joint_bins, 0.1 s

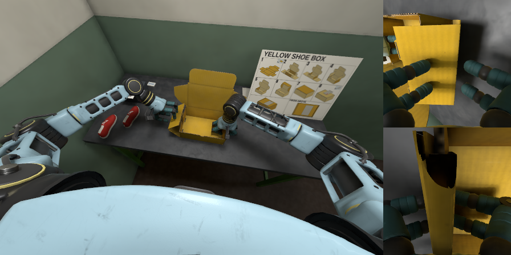R joints 56 30 -78 92 60 -85 -29, 451 -99 -4, 1 -1 -100, 1 100 -1, 4, tips 19 -10 105, 19 10 105, -19 10 105, -19 -10 104. L joints 39 56 -52 99 98 -67 -64, 453 156 73, -1 -64 -77, 1 77 -64, 40, tips 19 28 112, 19 -28 112, -19 -28 112, -19 28 112. Torso joints 684. Base. Camera 115 12 588, 50 8 -86, 16 -99 0

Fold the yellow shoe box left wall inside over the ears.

128 128 128 128 128 128 128 0 128 128 128 128 128 128 128 128 128 128 128 128 129 123 126 128 123 129 133 92 128 128 128 128 128 128 128 128 128 128 128 128 128 128 128 128
